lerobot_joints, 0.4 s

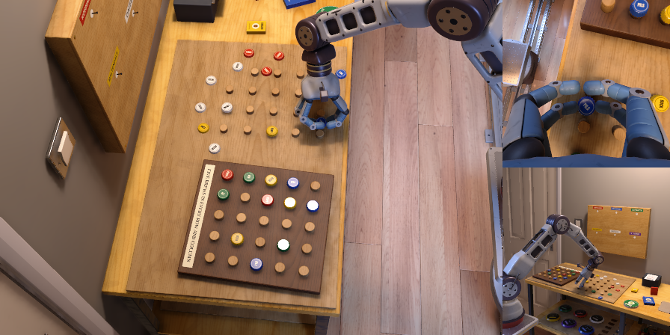R joints 24 40 95 26 67 -51, 817 -122 42, -11 49 -86, 98 21 -1, 3, tips 18 -15 126, 18 5 124, -18 20 131, -18 -20 131. Torso joints 354. Base. Camera 821 720 1370, 11 -47 -88, -99 -11 -6
{"j1.pos": 24.3, "j2.pos": 39.8, "j3.pos": 94.9, "j4.pos": 25.8, "j5.pos": 67.1, "j6.pos": -51.2, "grip.pos": 3, "thumb_x.pos": 18.4, "thumb_y.pos": -14.7, "thumb_z.pos": 126.4, "index_x.pos": 18.4, "index_y.pos": 4.7, "index_z.pos": 123.6, "middle_x.pos": -18.4, "middle_y.pos": 20.0, "middle_z.pos": 130.9, "ring_x.pos": -18.4, "ring_y.pos": -19.9, "ring_z.pos": 131.0, "t1.pos": 354.2, "forward.pos": 0.0, "left.pos": 0.0, "turn_left.pos": 0.0}

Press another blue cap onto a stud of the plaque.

{"j1.pos": 23.4, "j2.pos": 38.8, "j3.pos": 94.4, "j4.pos": 25.9, "j5.pos": 68.2, "j6.pos": -49.9, "grip.pos": 3, "thumb_x.pos": 18.4, "thumb_y.pos": -14.6, "thumb_z.pos": 126.6, "index_x.pos": 18.4, "index_y.pos": 5.1, "index_z.pos": 124.8, "middle_x.pos": -18.4, "middle_y.pos": 3.0, "middle_z.pos": 121.9, "ring_x.pos": -18.4, "ring_y.pos": -3.0, "ring_z.pos": 122.1, "t1.pos": 354.2, "forward.pos": 0.0, "left.pos": 0.0, "turn_left.pos": 0.0}
